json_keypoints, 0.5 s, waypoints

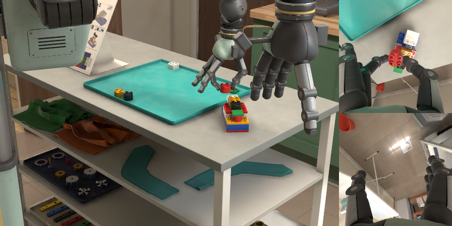R 383 -551 345, 0 0 -100, 0 100 0, 126, tips 0 -75 145, 23 74 147, 0 74 147, -23 74 147. L 560 128 115, -6 1 -100, 100 -7 -6, 26, tips 0 23 145, 23 -88 140, 0 -21 146, -23 -82 144. Base. Camera -42 -1297 702, 26 88 -40, 96 -29 -1
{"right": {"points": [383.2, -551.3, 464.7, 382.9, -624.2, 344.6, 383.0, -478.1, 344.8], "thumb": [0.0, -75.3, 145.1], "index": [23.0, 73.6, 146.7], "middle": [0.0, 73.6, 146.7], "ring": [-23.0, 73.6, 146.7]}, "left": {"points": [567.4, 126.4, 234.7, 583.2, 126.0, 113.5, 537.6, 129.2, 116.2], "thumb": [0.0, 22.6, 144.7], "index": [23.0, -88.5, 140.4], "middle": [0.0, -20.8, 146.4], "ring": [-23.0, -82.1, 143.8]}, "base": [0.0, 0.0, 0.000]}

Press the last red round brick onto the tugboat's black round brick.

{"right": {"points": [383.4, -551.4, 464.7, 383.1, -624.2, 344.6, 383.2, -478.1, 344.9]}, "left": {"points": [583.1, 81.3, 225.3, 591.7, 79.0, 104.6, 561.8, 87.2, 106.3], "thumb": [0.0, 9.9, 140.1], "index": [23.0, -89.3, 139.9], "middle": [0.0, -0.8, 139.3], "ring": [-23.0, -81.7, 144.0]}}
